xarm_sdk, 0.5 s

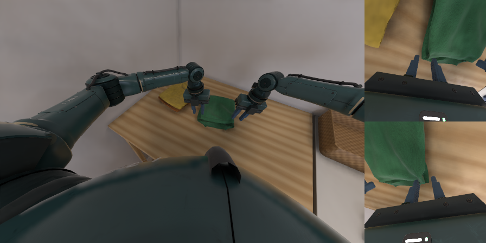R 530 -150 821, -1 19 -98, 13 -97 -19, 31. L 522 40 820, -1 -19 -98, -5 -98 19, 31. Base. Head 14 53. Camera 102 18 1276, 59 15 -79, 25 -97 0
right.set_servo_cartesian([530.2, -149.8, 820.6, -169.1, -1.0, 7.5])
right.set_gripper_position(238)
left.set_servo_cartesian([521.6, 40.1, 819.7, 168.8, 0.2, -3.0])
left.set_gripper_position(240)
base.move(0.0, 0.0, 0.0)
head.move(14.2, 52.6)

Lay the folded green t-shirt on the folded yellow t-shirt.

right.set_servo_cartesian([526.1, -156.8, 837.7, -168.6, -5.3, 22.8])
right.set_gripper_position(323)
left.set_servo_cartesian([516.0, 44.1, 836.4, 171.8, 0.4, -19.1])
left.set_gripper_position(325)
base.move(0.1, 0.1, 0.0)
